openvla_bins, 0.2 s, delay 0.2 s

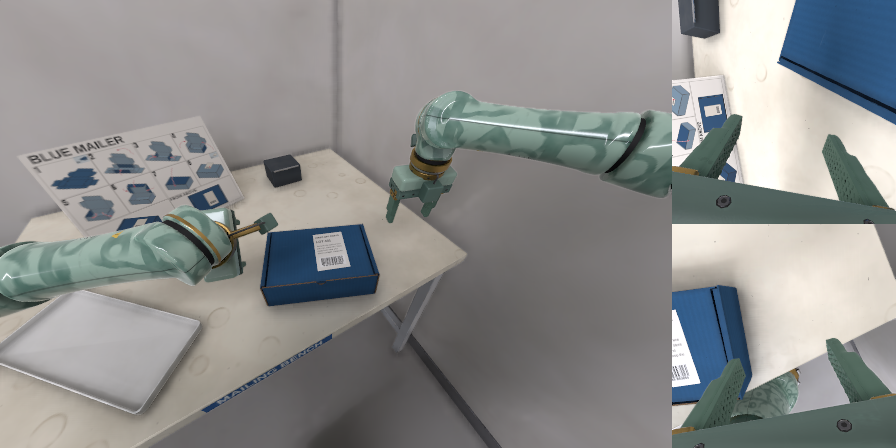R 164 -24 509, -3 65 76, 97 -16 17, 77. L -205 41 462, -17 8 98, 17 98 -5, 77. Base. Head 0 42. Camera 496, 0 -74 -67

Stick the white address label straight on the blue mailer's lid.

done
